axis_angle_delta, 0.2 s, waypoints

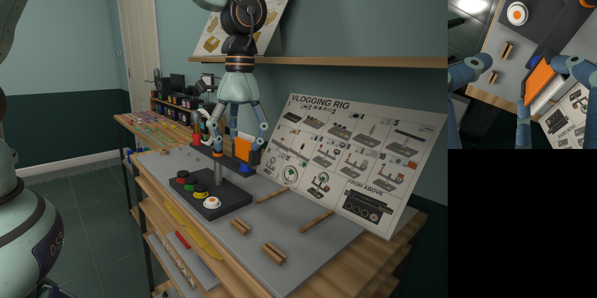R 467 -41 1021, -4 -2 -100, 95 30 -4, 71, tips 0 -45 146, 36 23 146, -36 23 146. Base. Camera 281 -512 1195, 30 89 -35, 95 -32 1

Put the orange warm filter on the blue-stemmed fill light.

position: -0.1 -0.1 0.0; gripper: 7.5; thumb: 0.0 -0.5 0.0; index: 0.0 0.3 -0.1; middle: 0.0 0.3 0.0
base: 0.0 0.0 0.0
